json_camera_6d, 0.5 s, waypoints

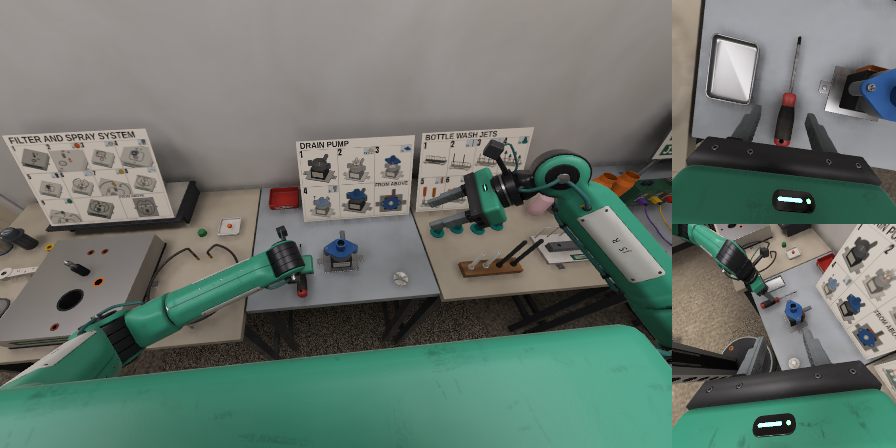R 220 -24 536, -72 30 63, 18 -79 59, 55. L -122 146 754, -4 30 95, 99 -11 7, 65. Base. Head -5 53. Camera 1621, 0 -60 -80
{"right": {"position": [0.220, -0.024, 0.536], "rotation": [-0.668, -0.538, -0.514, 0.183, -0.789, 0.586], "gripper": 0.055}, "left": {"position": [-0.122, 0.146, 0.754], "rotation": [-0.126, -0.946, 0.298, 0.991, -0.109, 0.074], "gripper": 0.065}, "base": [0.000, 0.000, 0.000], "head": [-0.094, 0.920]}

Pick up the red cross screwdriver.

{"right": {"position": [0.220, -0.023, 0.536], "rotation": [-0.668, -0.538, -0.514, 0.183, -0.789, 0.587], "gripper": 0.055}, "left": {"position": [-0.119, 0.148, 0.775], "rotation": [-0.126, -0.946, 0.298, 0.991, -0.109, 0.074], "gripper": 0.048}, "base": [0.000, 0.000, 0.000], "head": [-0.097, 0.918]}
